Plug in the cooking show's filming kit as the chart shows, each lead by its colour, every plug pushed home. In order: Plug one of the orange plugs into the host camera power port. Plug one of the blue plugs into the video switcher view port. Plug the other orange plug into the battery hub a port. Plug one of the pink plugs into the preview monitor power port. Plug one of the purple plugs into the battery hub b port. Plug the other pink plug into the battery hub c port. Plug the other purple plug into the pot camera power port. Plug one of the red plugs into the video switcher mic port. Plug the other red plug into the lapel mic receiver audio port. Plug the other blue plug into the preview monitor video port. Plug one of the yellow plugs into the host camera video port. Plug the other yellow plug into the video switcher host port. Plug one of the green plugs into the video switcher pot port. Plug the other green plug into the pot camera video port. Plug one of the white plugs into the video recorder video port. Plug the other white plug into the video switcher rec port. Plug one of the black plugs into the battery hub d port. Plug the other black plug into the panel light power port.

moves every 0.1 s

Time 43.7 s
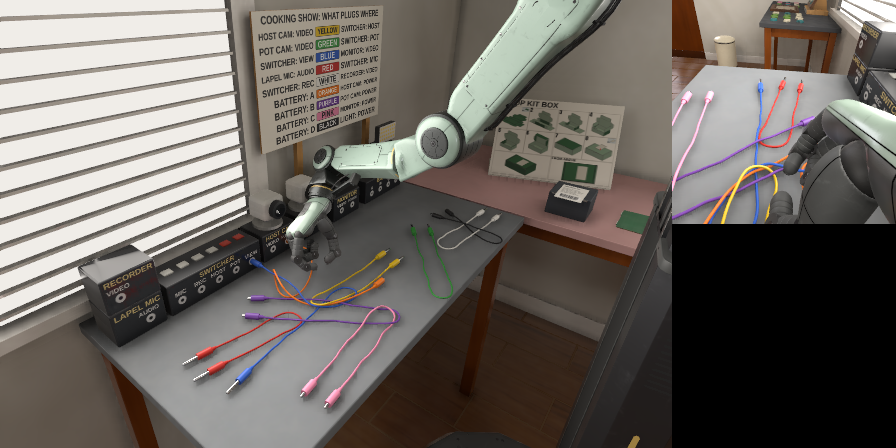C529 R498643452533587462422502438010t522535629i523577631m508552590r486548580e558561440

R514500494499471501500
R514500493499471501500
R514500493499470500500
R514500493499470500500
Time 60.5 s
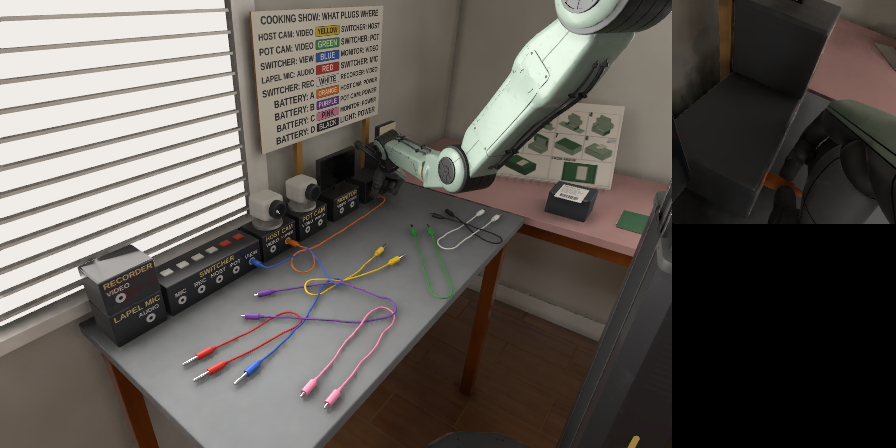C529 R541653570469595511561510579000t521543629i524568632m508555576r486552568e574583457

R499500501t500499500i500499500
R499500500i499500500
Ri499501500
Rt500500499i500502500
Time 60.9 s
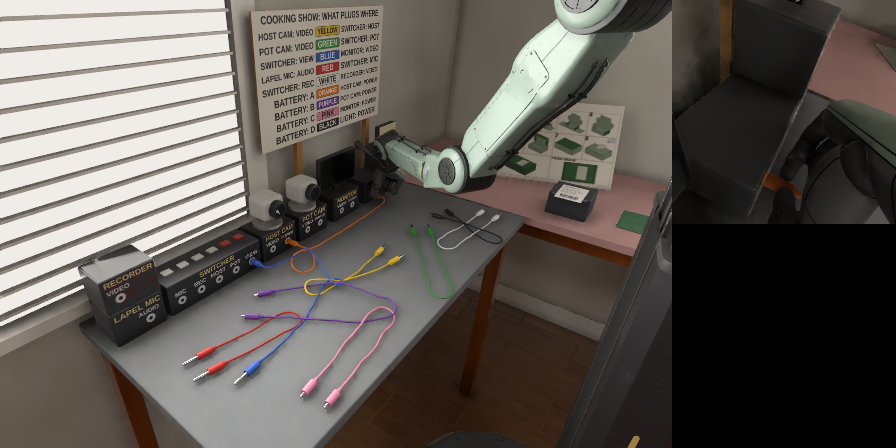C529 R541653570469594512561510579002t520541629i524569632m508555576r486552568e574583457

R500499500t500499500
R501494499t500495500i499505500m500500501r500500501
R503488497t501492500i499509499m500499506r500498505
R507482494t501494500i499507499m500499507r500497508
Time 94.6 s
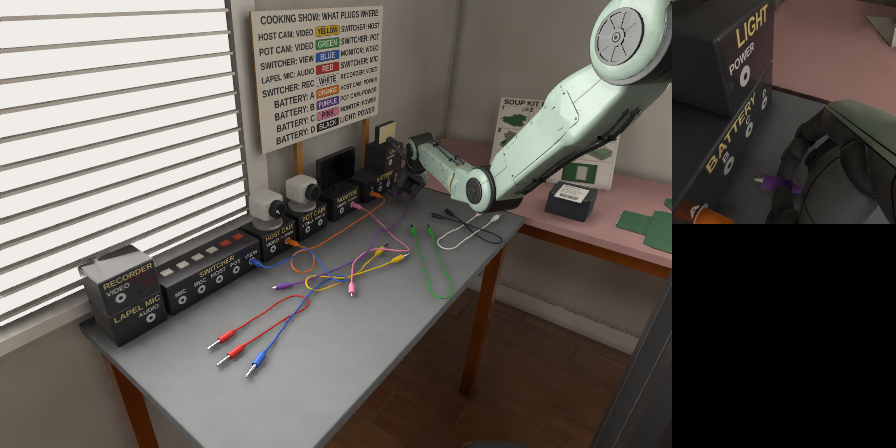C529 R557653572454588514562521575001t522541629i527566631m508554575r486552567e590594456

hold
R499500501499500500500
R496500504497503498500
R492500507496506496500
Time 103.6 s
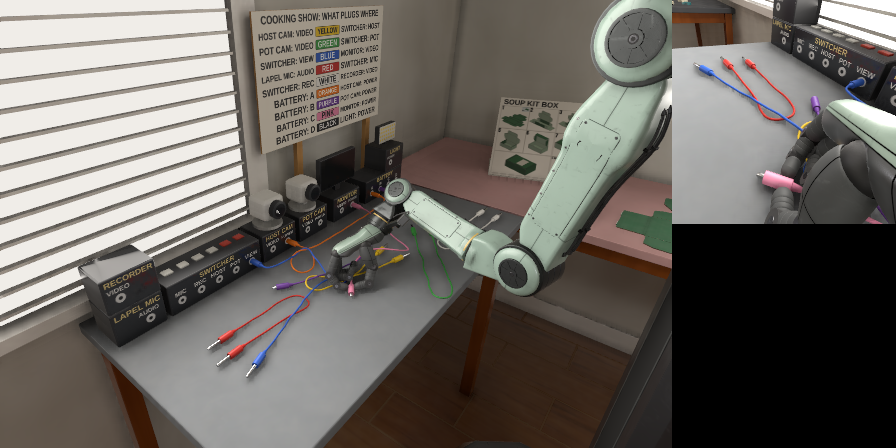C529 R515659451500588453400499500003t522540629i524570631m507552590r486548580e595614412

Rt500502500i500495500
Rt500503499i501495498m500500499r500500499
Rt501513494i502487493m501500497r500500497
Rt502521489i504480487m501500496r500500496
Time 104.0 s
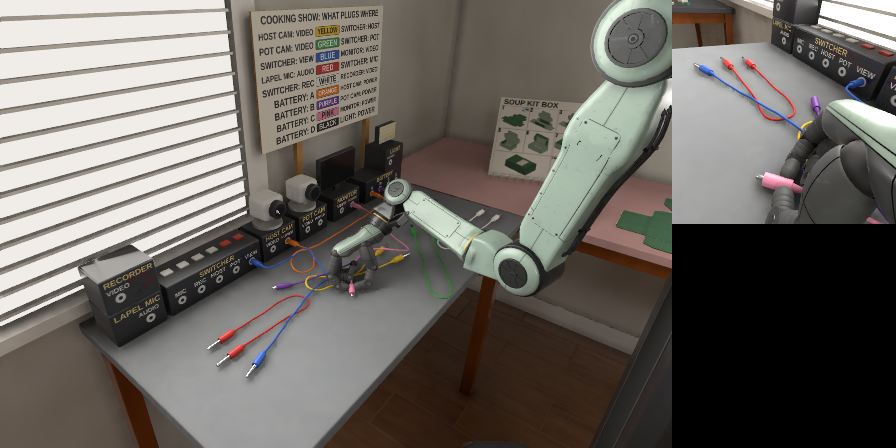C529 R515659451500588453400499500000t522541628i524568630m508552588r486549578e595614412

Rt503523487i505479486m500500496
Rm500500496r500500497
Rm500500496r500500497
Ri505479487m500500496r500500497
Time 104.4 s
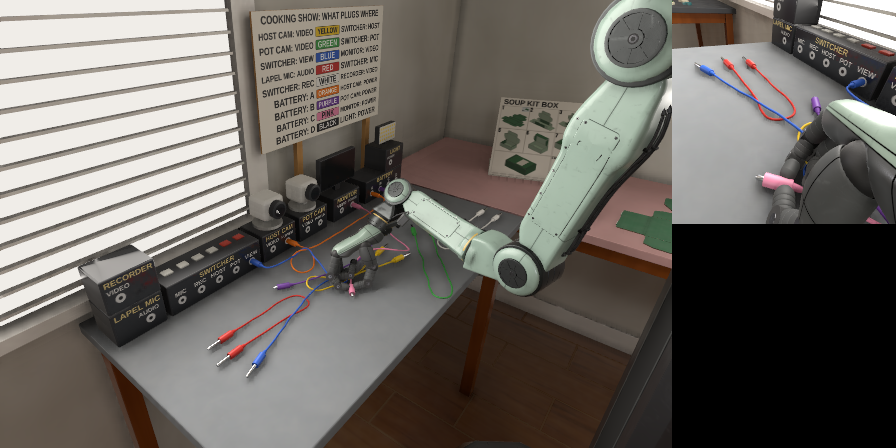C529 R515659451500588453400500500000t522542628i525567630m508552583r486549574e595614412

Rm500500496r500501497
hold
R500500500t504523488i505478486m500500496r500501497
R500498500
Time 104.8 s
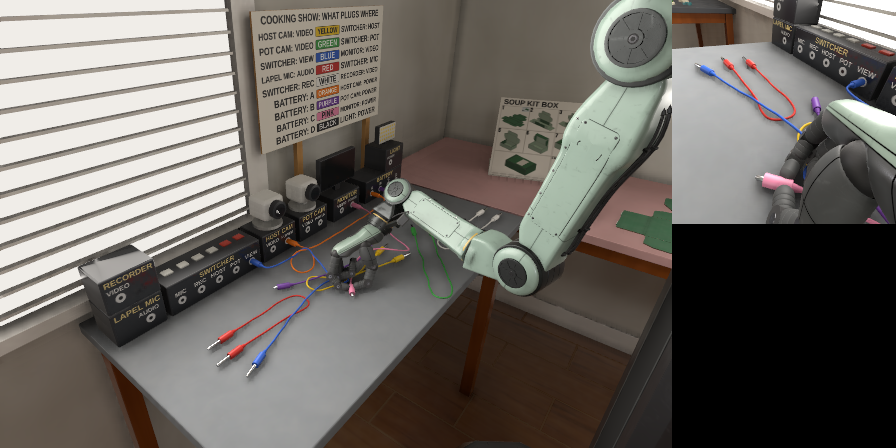C529 R515659451500588453400500500000t522542628i525567631m508552578r486550571e595614412

R500494500t503521489i504479487m500501497r500501497
R500489500t503518491i504483490m500501498r500501497
R500487500t502514494i503486493m500501497r500501497
R500487500t502511495i502489494m500501498r500501498
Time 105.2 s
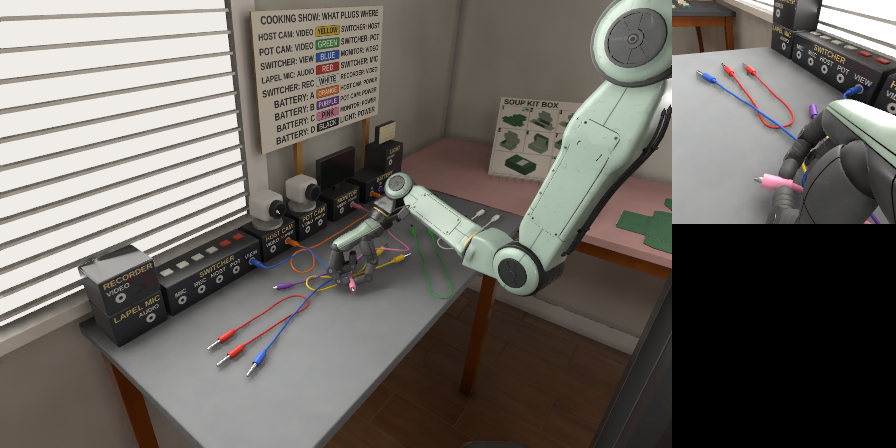C529 R515654451500588453400500500000t522541629i528567631m508554575r486551567e595614412

R500488500t502513494i502487493m500501499r500501499
R500493500t502512494i498489493m500501501
Rm500500501
R500500500
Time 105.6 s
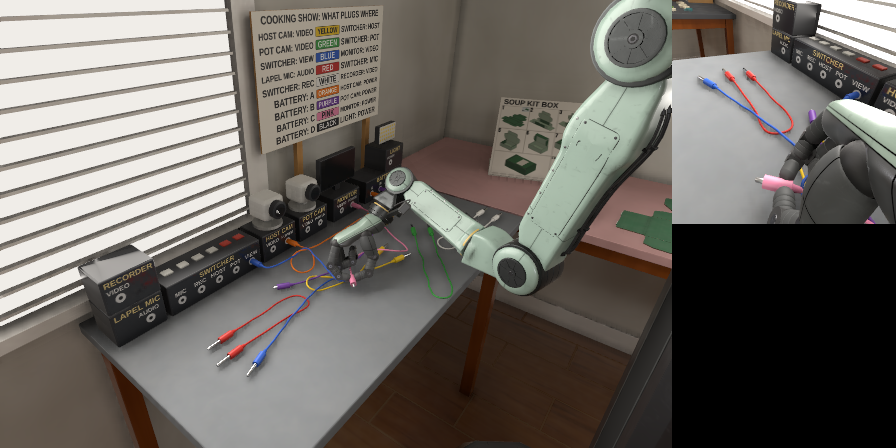C529 R515652451500588453400500500000t521541629i524567631m508554575r486552567e595613413

Rt503513494i503487493
Rt502512494i502489493
R500499501
R502493504500503499500
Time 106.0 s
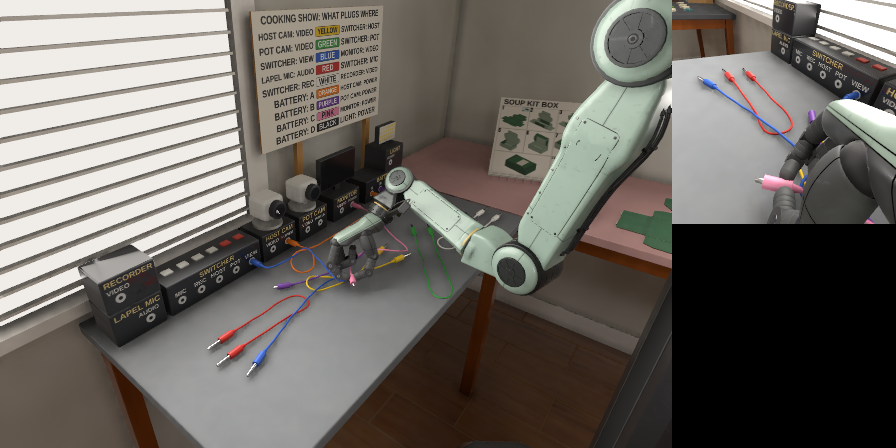C529 R515651451500588453400500501000t521541629i524567631m508554575r486552567e595613413

R505487508500506499500t503513494i503487493
R510485515500510499500t502512495i502488494
R514485522500514499500
R518487528500516499500t502513494i500488493
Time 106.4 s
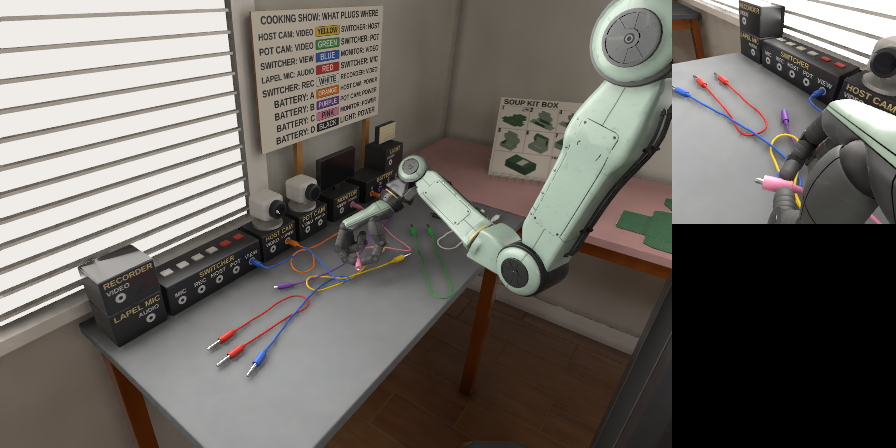C529 R520645459492588453402501519000t520541629i524567631m508554575r486552567e597614412

R519489531500517498500t503516492i503485491r500500501
R520492532500517498500t503518490i503483489
R520494532500517498500t503520489i504481488
R520496532499518498500t504522487i503480486
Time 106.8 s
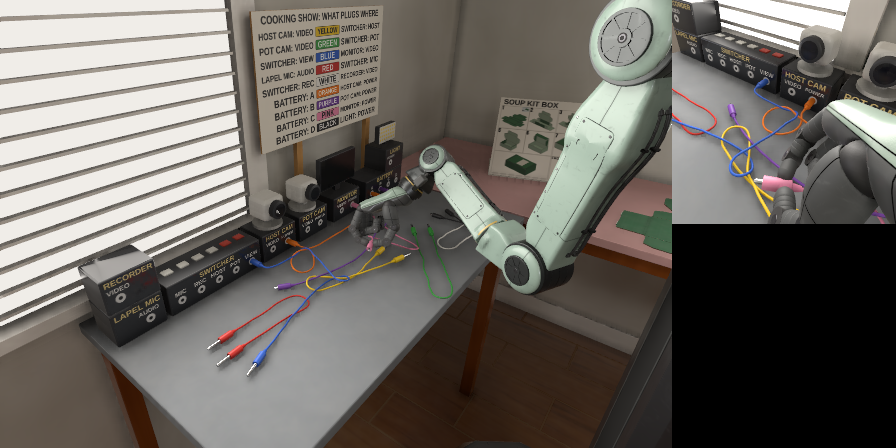C529 R528641474482588456410504544000t520541629i526567631m508554575r486552568e600614413

R521497532499518498500t504524486i503478484
R521498532500517498500
R520498533500517498500
R520499532500518498500
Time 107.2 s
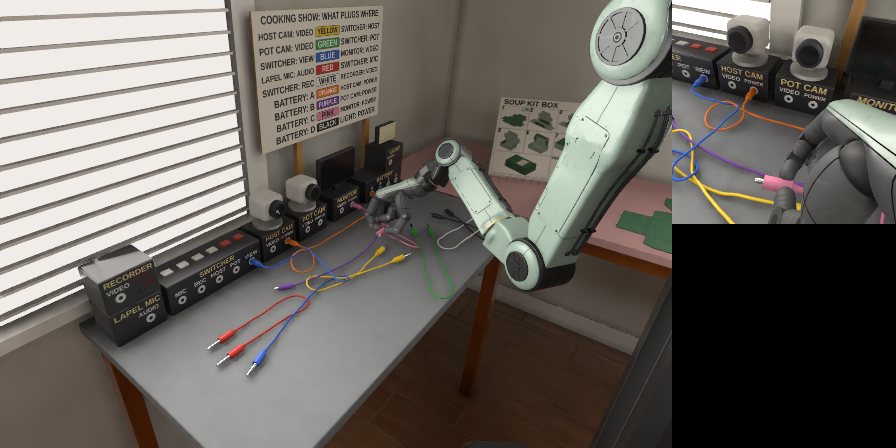C529 R537640489473588461426507567000t520542629i525567631m508554575r486552568e601614415

R520499532500518497500
R520499532499517498500
R520499533499518498500
R520500532500518498500
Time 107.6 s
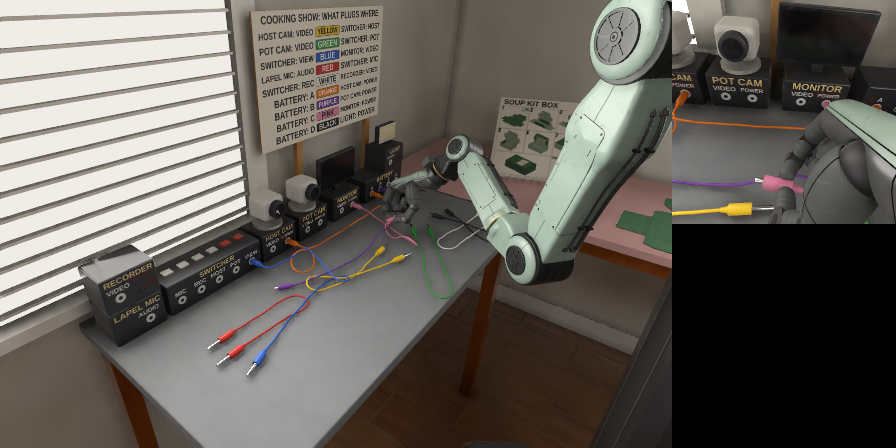C529 R546640504465588468447510584000t520542629i525567631m508554575r486552568e602613418

R520500532500518498500
R520501532499518499500
R520501532499517499500
R520501532499517498500
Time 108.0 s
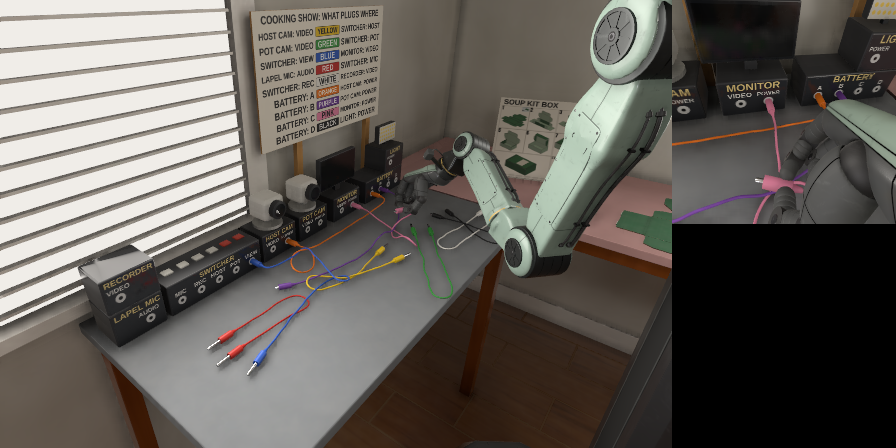C529 R554640519459588476472513595000t520542629i525567631m508554575r486552568e603612422

R519501532499518498500
R519503532499518499500
R519504532499518499500
R519504532499518499500
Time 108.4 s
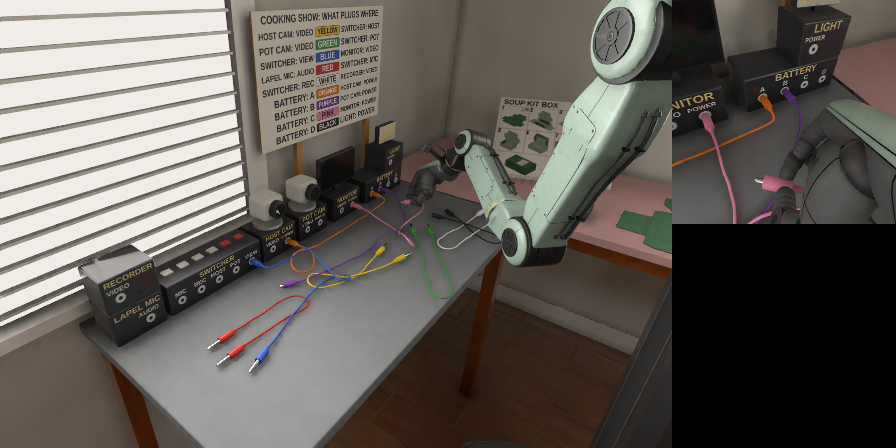C529 R563641534455588486499516599000t520542629i525567631m508554575r486552568e603610428

R519505532499518499500
R519506532499518499500
R519507532499518500500
R519509532499518500500
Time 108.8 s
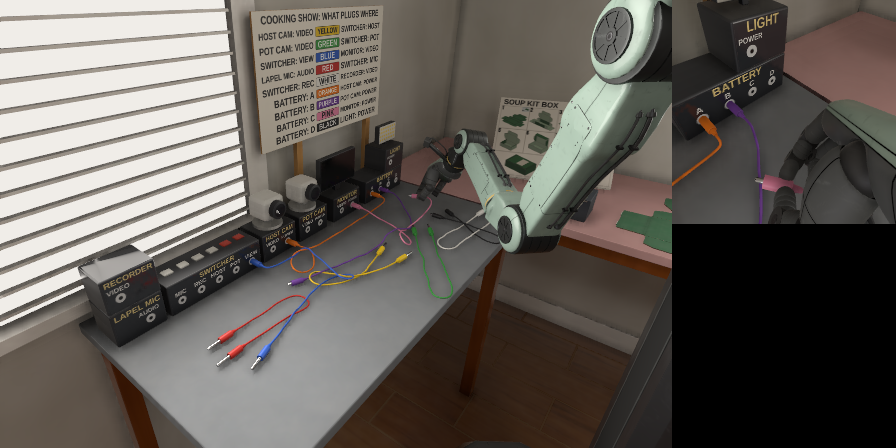C529 R571644549452588496526518595000t520542629i525567631m508554575r486552568e603607436

R519510532499518499500
R518511531499518499500
R517513529499518500500
R515513526500516500500
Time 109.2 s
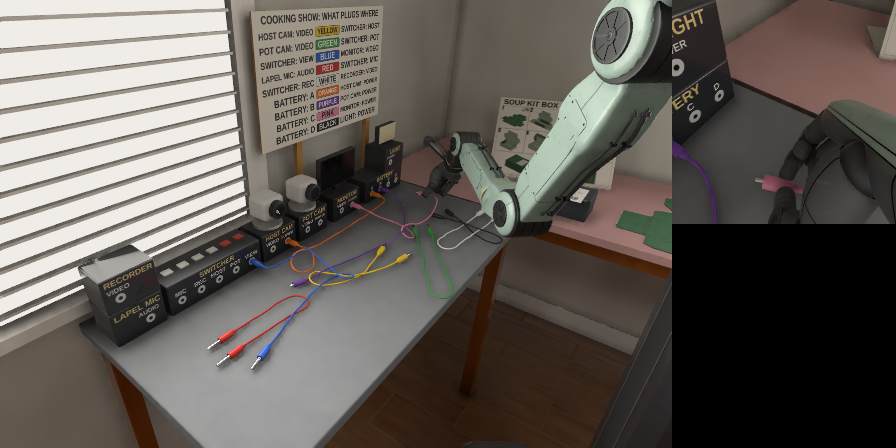C529 R580649563452587507550521584000t520542629i525567631m508554575r486552568e603603445

R513512522500514500500
R509510517500511499500t503523486
R506508511500507499500
R502504505
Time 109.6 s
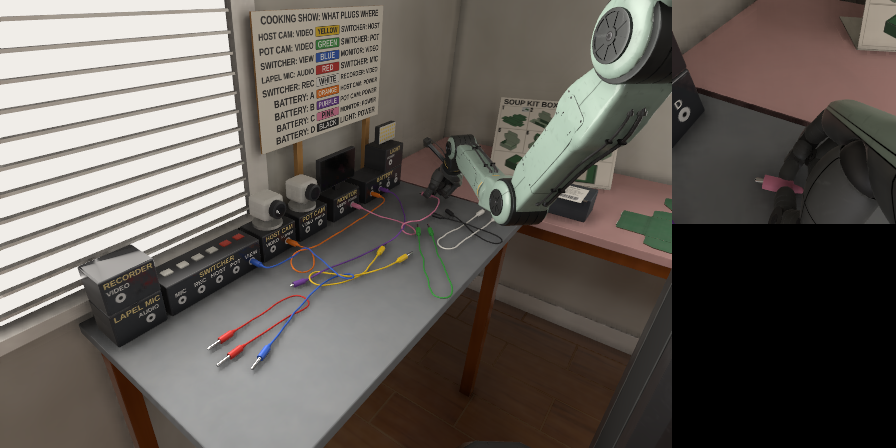C529 R584653570453587513561522576000t520542629i525567631m508554575r486552568e602599451

Rt503522488
R500500500t502518491i504482488m500500499r500500499
Rt501513493i503486491m500501498r500501498
Rt500511495i502488493m500500499
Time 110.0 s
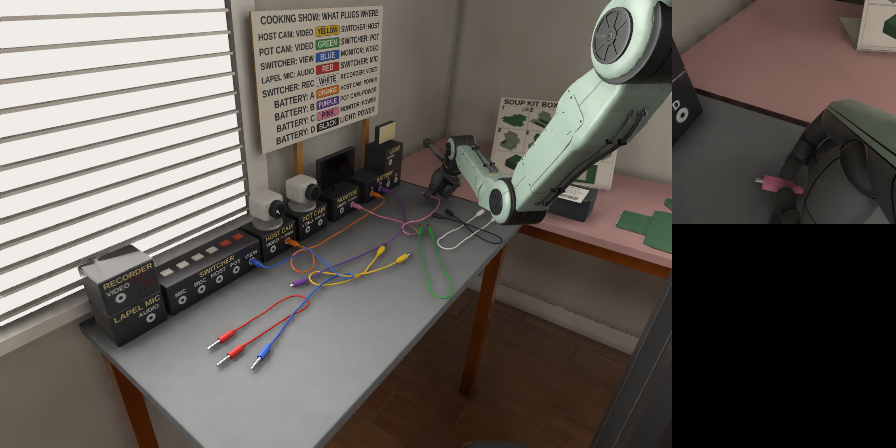C529 R584654570454588513562521576000t520541629i524567631m508555574r486553566e602599451

hold
Rm500500501r500499501
hold
hold
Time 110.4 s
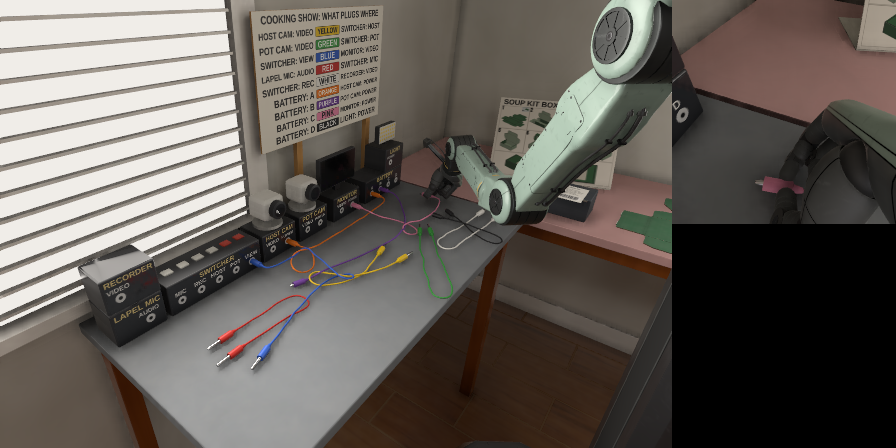C529 R584654570454588513562521576000t519541629i524567631m508555575r486552567e602599451

B508500500
B521500500
B533500500
B540500500
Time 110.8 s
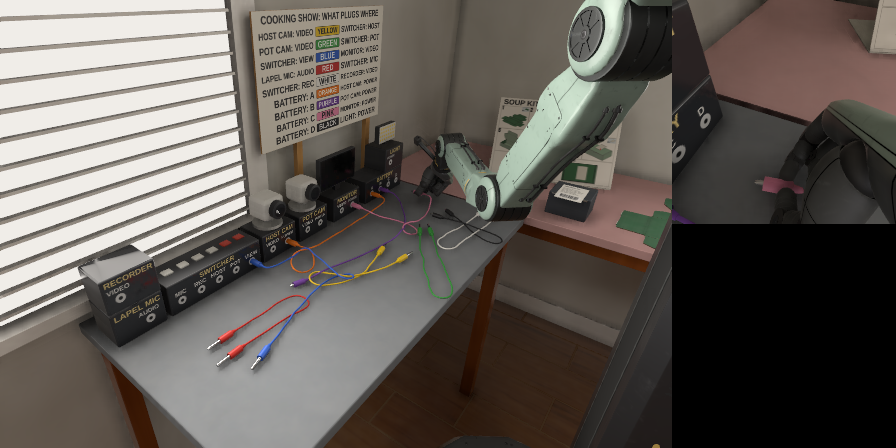C529 R575653576454588513561521576000t519541629i524567631m508555575r486552567e595599455

B541500500
B533500499
B519500499
hold
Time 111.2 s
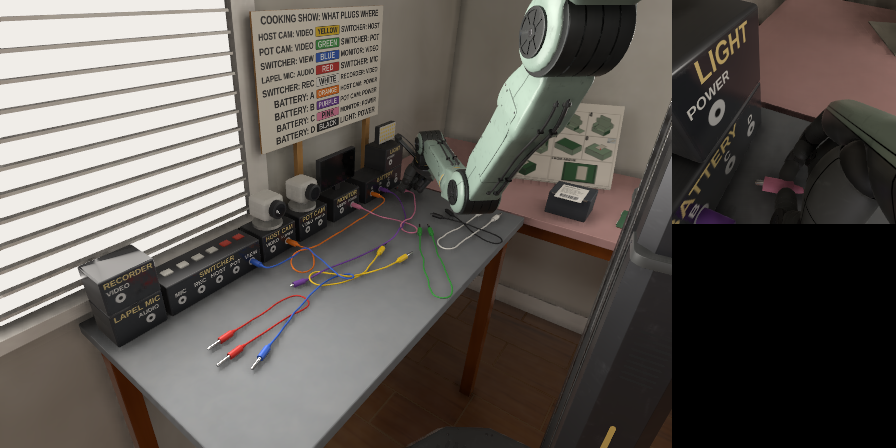C529 R564654583454588513562521576000t519541629i524567632m508555575r486552567e583599463

hold
hold
hold
hold
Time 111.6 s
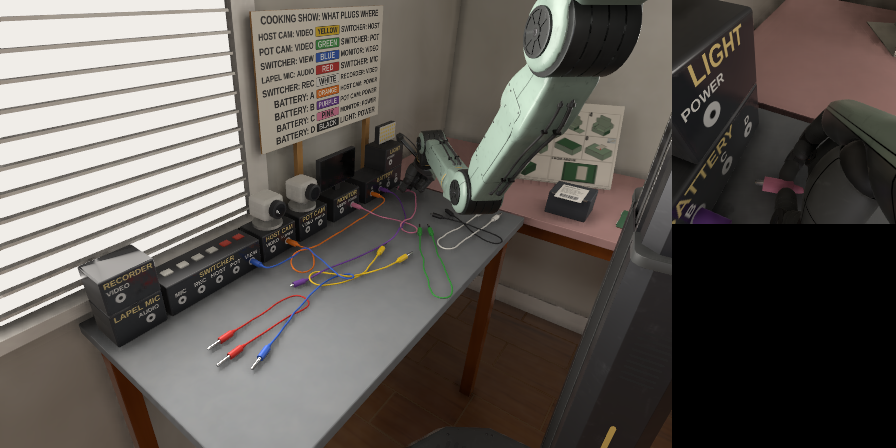C529 R565654582454588513562521576000t519541629i524567632m508555575r486552567e583599463

R495500504500505500500
R491498507500509500500
R489497508500510500500t501512494i503486491m500499501
R489499508500510499500t502515493i504484490
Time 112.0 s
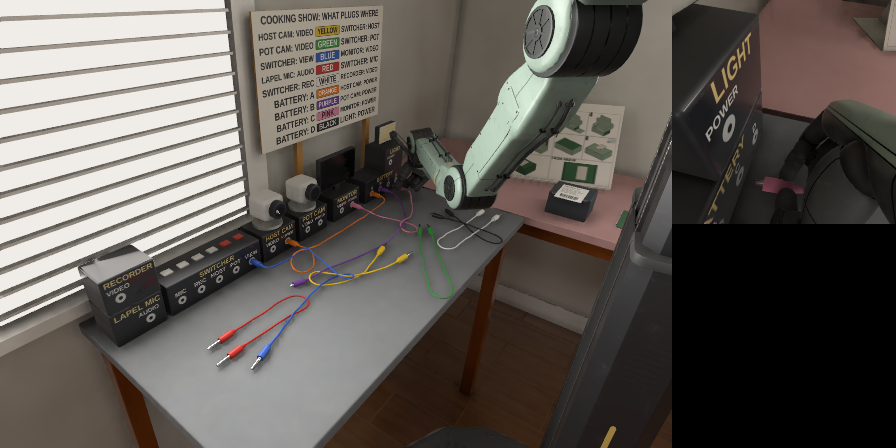C529 R561653585456588519571521567000t519541629i525567631m508554575r486552567e580597465

R490500507500506499500t501514493i503485490
R493499506t501511495i503487492
R496499503
R497499502i500489493
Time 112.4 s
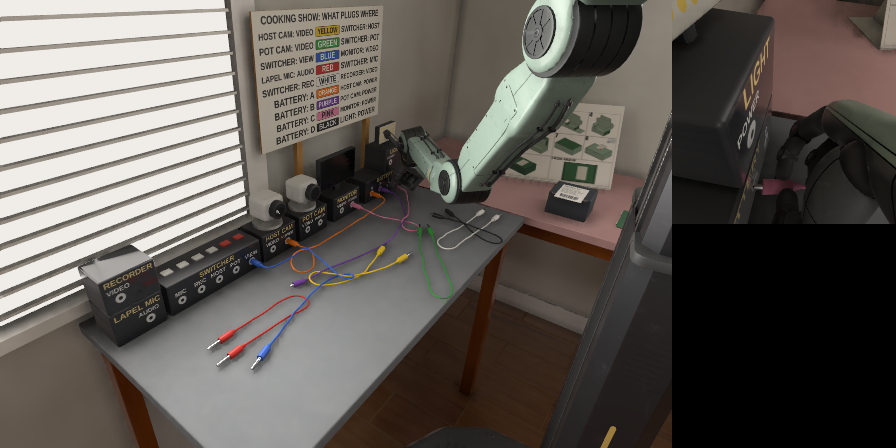C529 R558653587457588520573521565000t517541629i530565631m508554576r486552567e578595468

R497500503i497492495
R497500503t504511495
Rt506513494i501487492
Rt507515493i503484490
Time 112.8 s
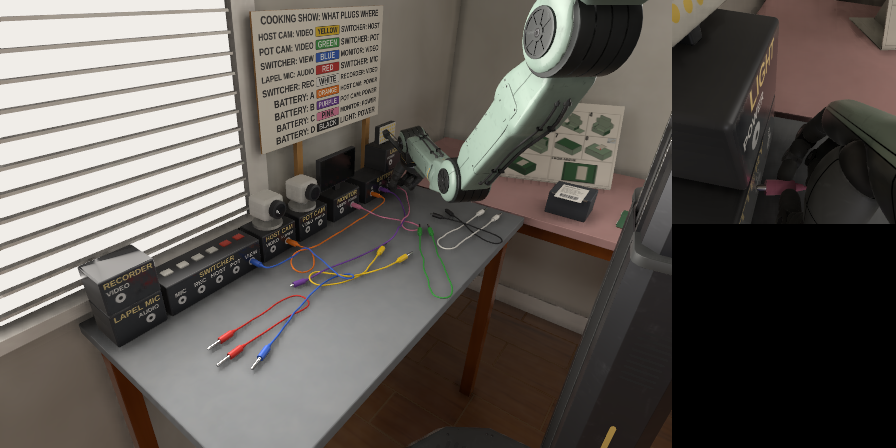C529 R558653588457588520573521565000t515542629i528565631m508554576r486552567e577595469

Rt507517491i502483488
Rt508520490i501482488
Rt509522488i504479485
R498500501t509523488i505478484
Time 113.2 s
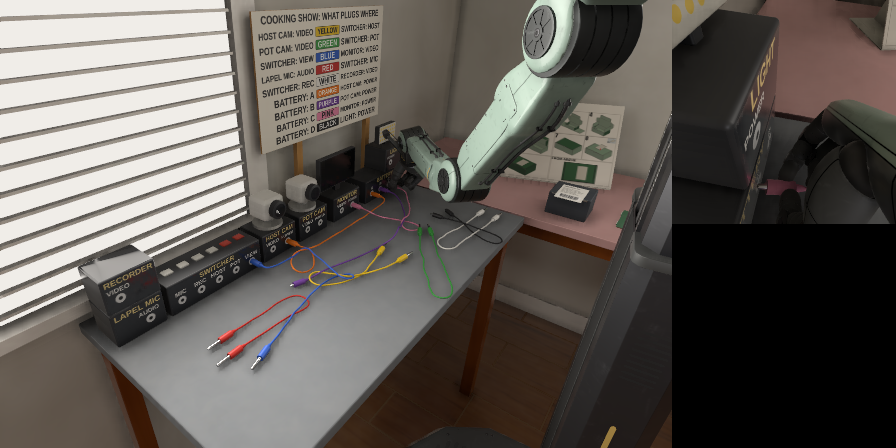C529 R558653588457588520573521565000t515542628i525566631m508554576r486552567e577595469

R497499502
R495498504
R493498505
R491497506501500500500
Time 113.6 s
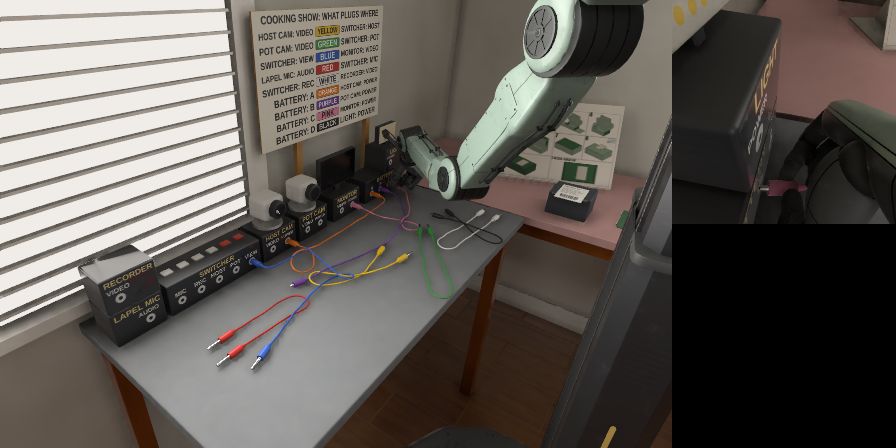C529 R558653589457588520573521565000t513543628i525566631m508554576r486552567e577594470

R490497507
R489497507
Rt515521489
hold
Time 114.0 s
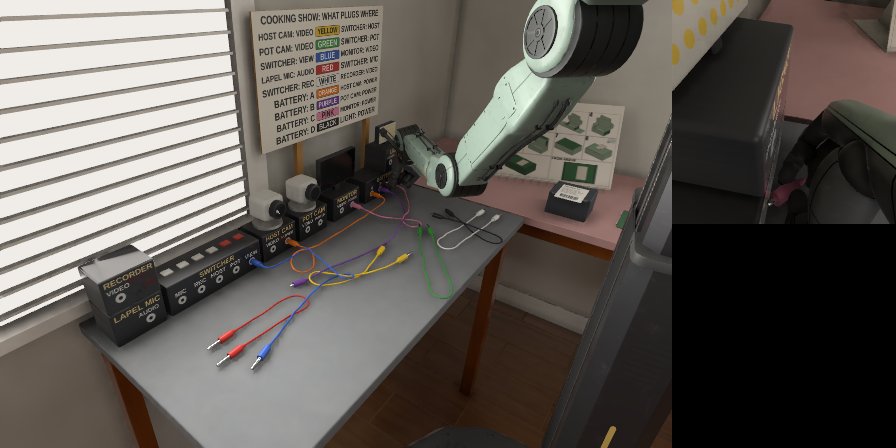C529 R556652590457588521573520565000t508545626i525563630m508554576r486552567e576593471

R497500500
R499501499t518520490i504482486
R499501499
hold
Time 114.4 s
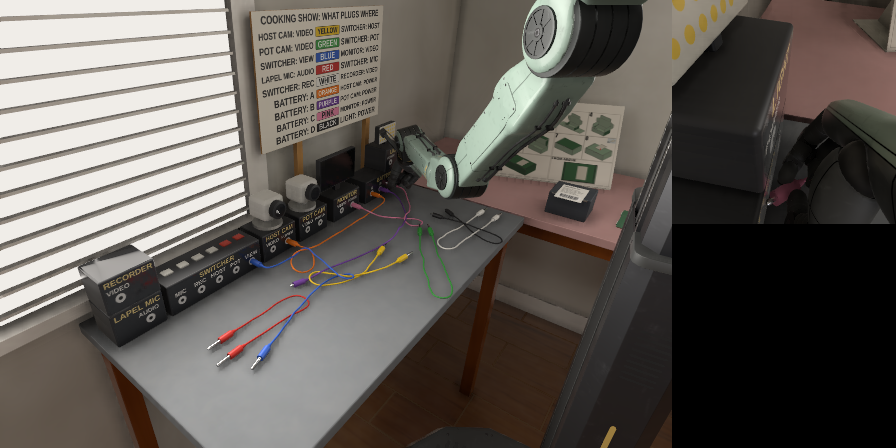C529 R555653590457588521573520565000t508545626i526563630m508554576r486552567e576593470

Rt519521490
hold
R499500500
R502500497
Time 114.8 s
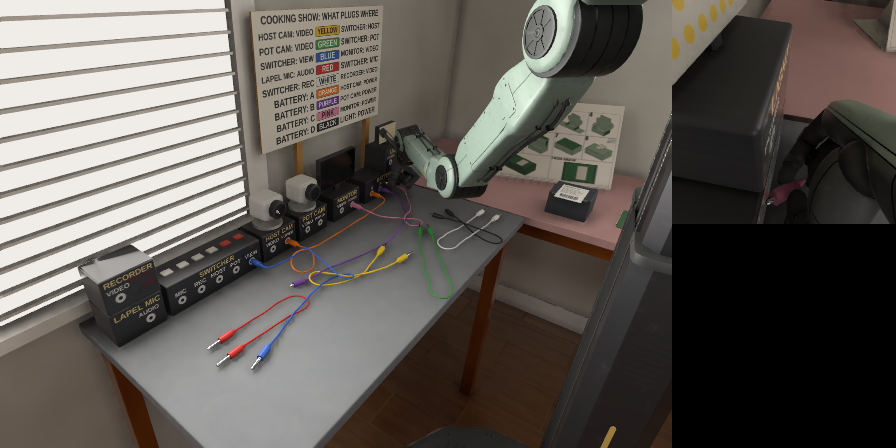C529 R556652590457588521573520565000t509545627i526563630m508554576r486552567e576593470

R506501494t520521489
R509501493t519520490i503483487
R510500492t517517492i503485489m500501499r500501499
R509500492t514513494i502488491m500501498
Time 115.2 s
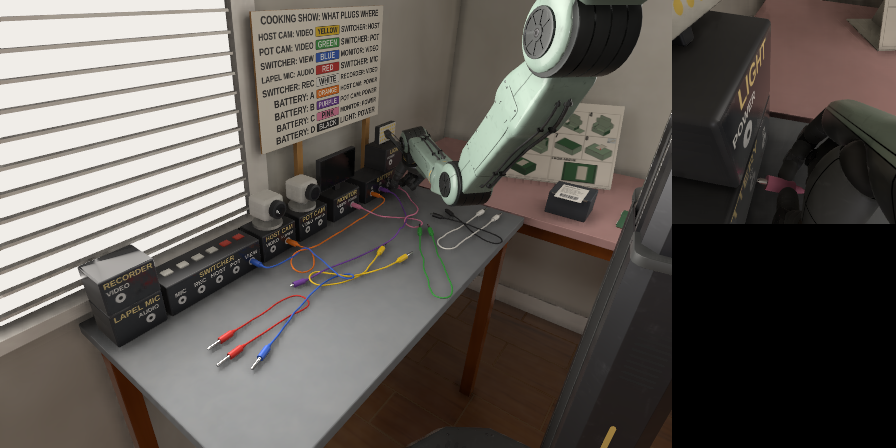C529 R560653587457588521573520565000t519542629i525566632m508554575r486552567e578596467

R509501492t510511495i501489492m500501499
R509501492
R508500493t503511495i502489493m500500501r500499501
R505500496
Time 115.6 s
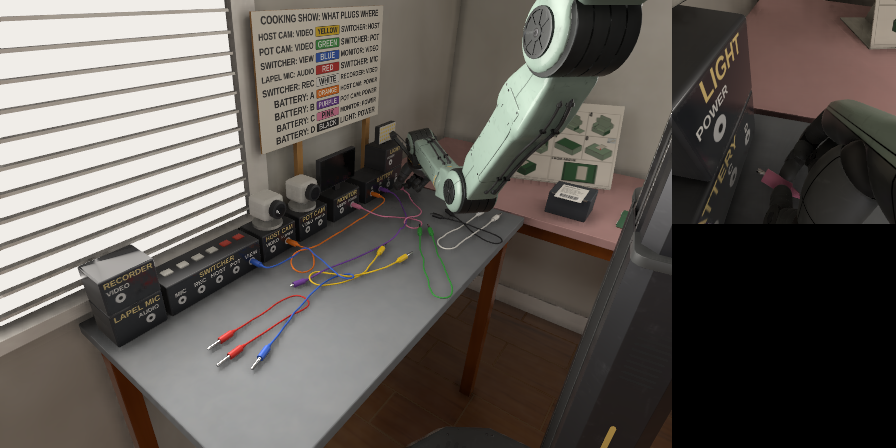C529 R563653583457588521573520565000t524541629i524567631m508555575r486552567e580599463

hold
R500500500
hold
R500500500
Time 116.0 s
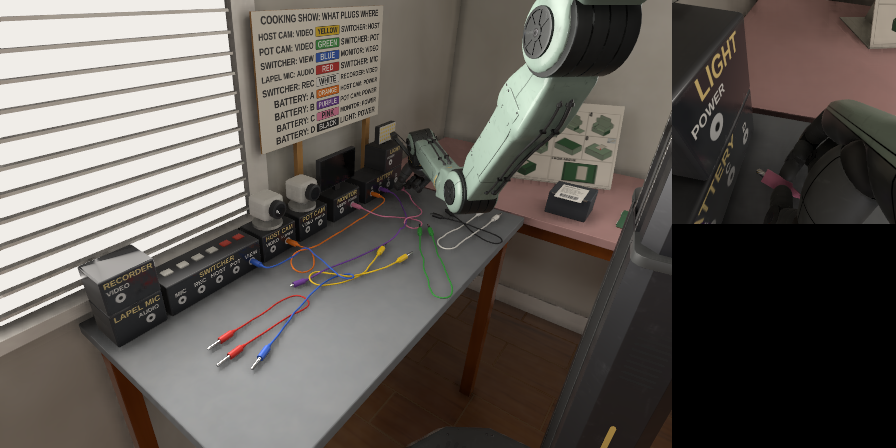C529 R563653583457588521573520565000t524541629i525567631m508555575r486552567e580599463

R498500502498496498500
R496500504496493496500
R496501504495491496500t501513494i503487492
R495501504495491496500t501512495i503488493
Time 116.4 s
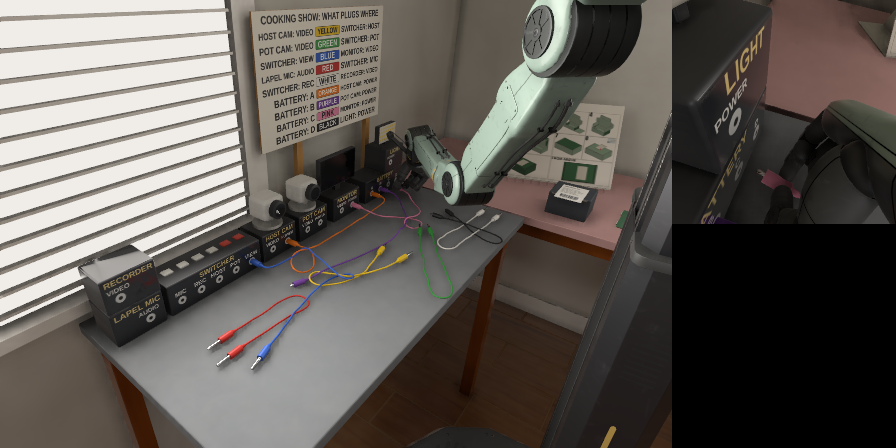C529 R562654584460591511567521572000t523541629i526566631m508555575r486552567e580596467

R495500504496491495500
R495500504496491496500t502513494i500486491
R498500502497495498500t502511495i498488492
R500499501499499499500t503512494i499487492
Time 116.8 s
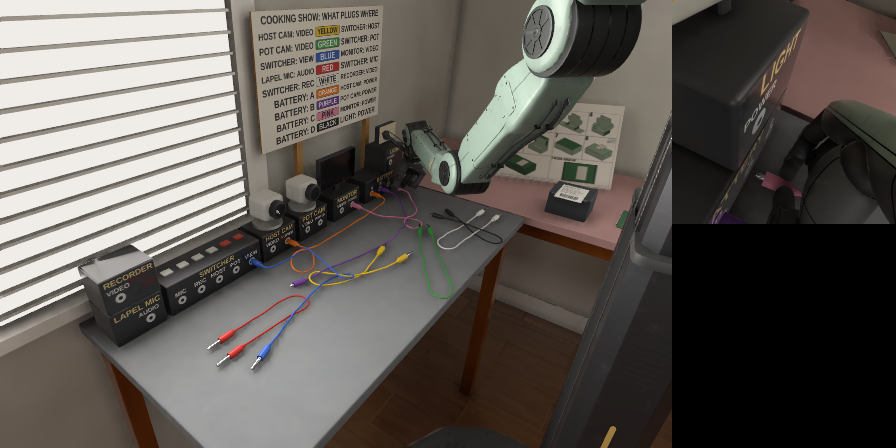C529 R561654585464593503560521577000t521541629i524566631m508555575r486552567e579592472

R500500499t503511495i502488493
hold
hold
R500499501502500502500
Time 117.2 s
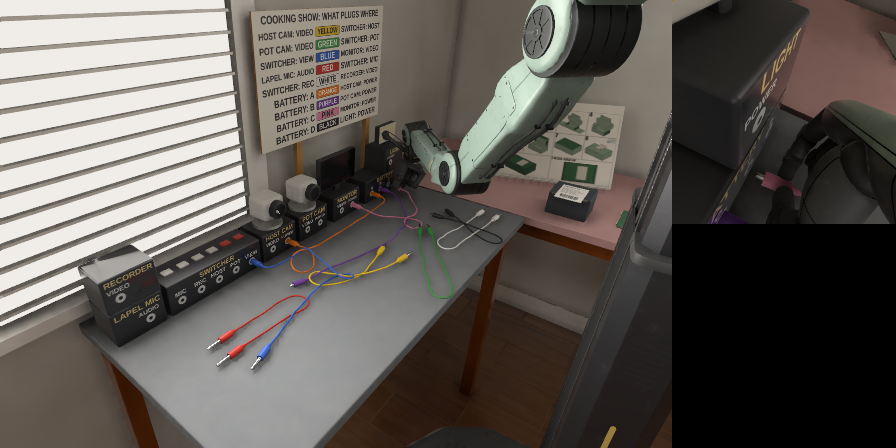C529 R560654585464593503560521577000t522541629i526566631m508555575r486552567e579592472

R500498502503500503500t502511495
R498498502502500502500
R496499504
R495500504
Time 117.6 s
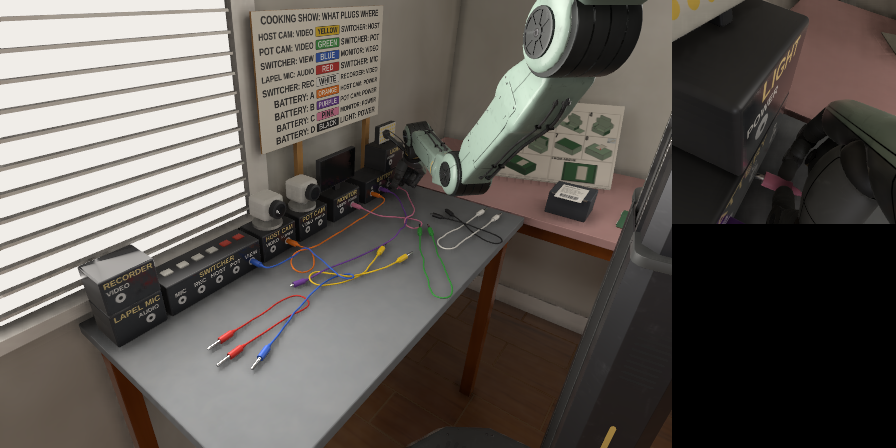C529 R559653587461592505560521577000t522541629i526566631m508555575r486552567e579592472

R496500503
R497500502
R497499502t503513494i502486491
R497499502t503516493i502484489m500499501
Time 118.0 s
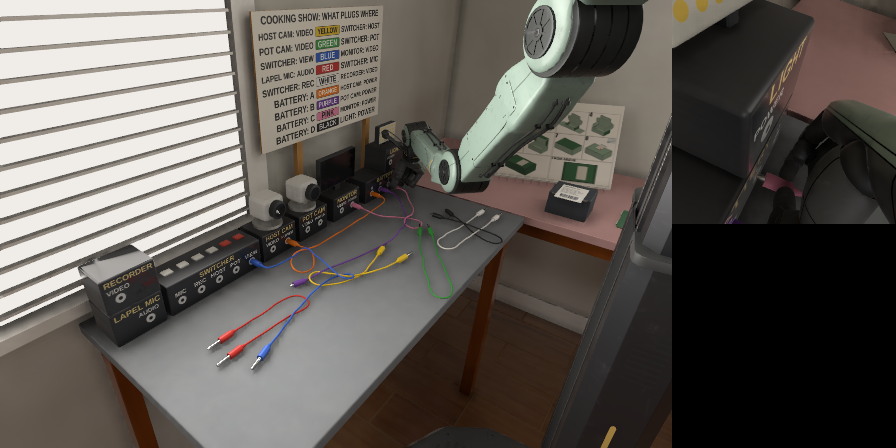C529 R559653587461592505560521577000t520541629i524566631m508555575r486552567e578591473

Rt504518491i504482487
Rt504520490i504480486
Rt505522488i505478484
Rt505523488i505477483
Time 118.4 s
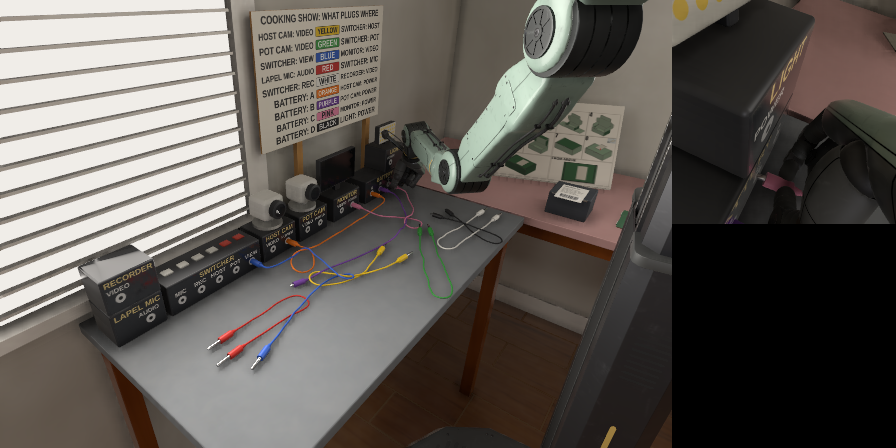C529 R559653587461592505560521577000t520542629i525566631m508554576r486552567e578591473

R501500500500501499500
R504501498499501499500
R501502500t504521489i504479484
R497500503t504517492i504482488m500501498r500501499
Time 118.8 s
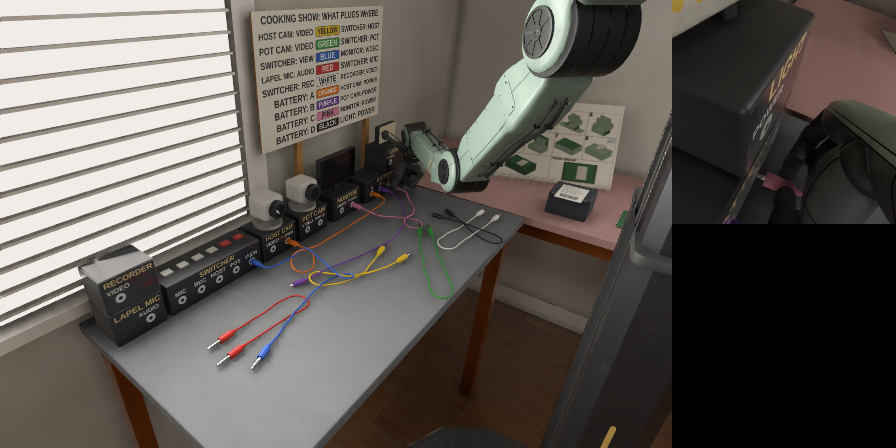C529 R559654587462592505561521577000t520542629i525566631m508554576r486552567e578591473

R496499503500500499500t503513495i503486491r500501498
R496500502t502510496i502488492r500501499
R495500503t502513494i503485490
Rt503515493i504483488m500500501r500500501
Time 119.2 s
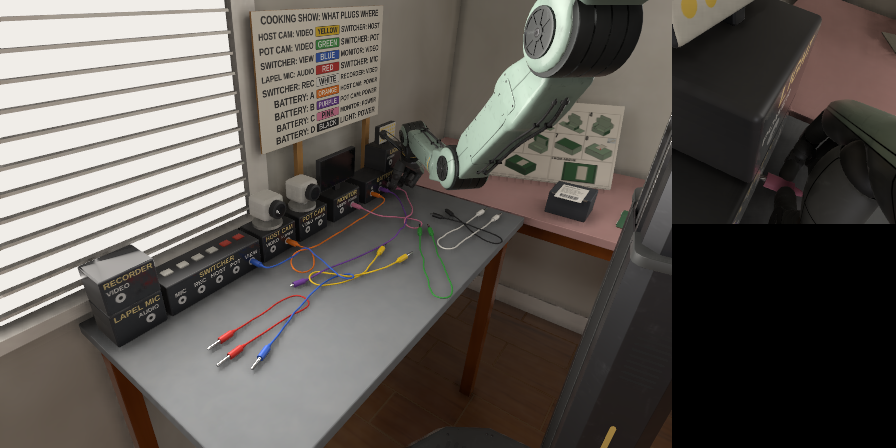C529 R558654588463593505561521576000t520542629i525567631m508555574r486553566e578590475

R496499502t504517492i504481487r500499501
Rt504519490i503480485
Rt505522489i505478484
R496499502t505522488i505477482
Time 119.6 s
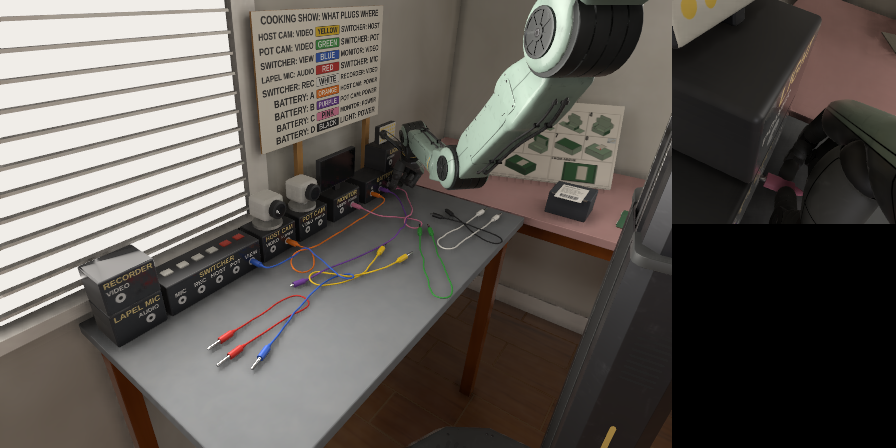C529 R558654588463593505561521576000t519542629i525567631m508555575r486552567e578589475

hold
hold
R495498502
R494497503
